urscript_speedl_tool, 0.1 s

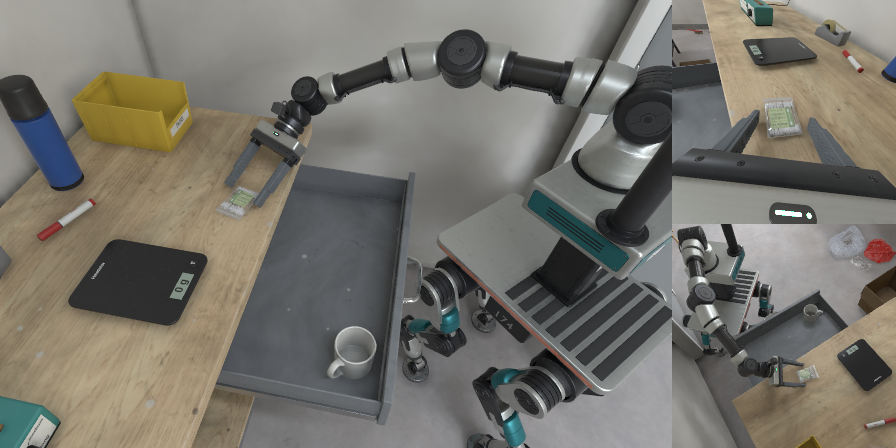R -191 713 757, -54 56 -63, -75 0 66, 90. Camera 887, 2 73 68, 100 -3 0

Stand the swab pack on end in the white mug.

speedl(in_tool([0.000, 0.000, 0.000, 0.00, 0.00, 0.00]), a=5)
rq_move(75)
